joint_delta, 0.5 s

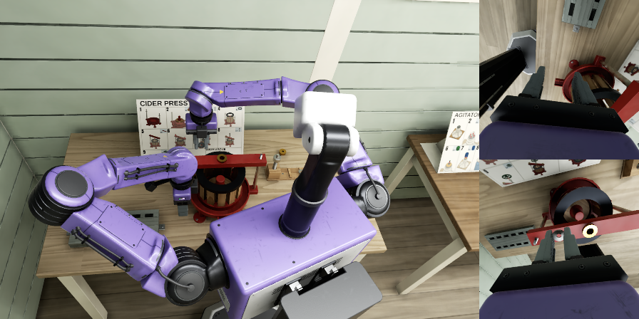R joints 116 7 67 77 91 94 53, 516 27 312, 0 -1 -100, -33 -94 1, 21. L joints 138 40 42 133 -51 -69 -18, 361 149 242, 0 0 -100, 95 -33 0, 54. Torso joints 802. Base. Camera -198 320 1198, 53 -34 -78, -43 -90 9

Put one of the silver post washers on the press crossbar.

R459375512376500505511479 L500499501500500501500500 B500500500
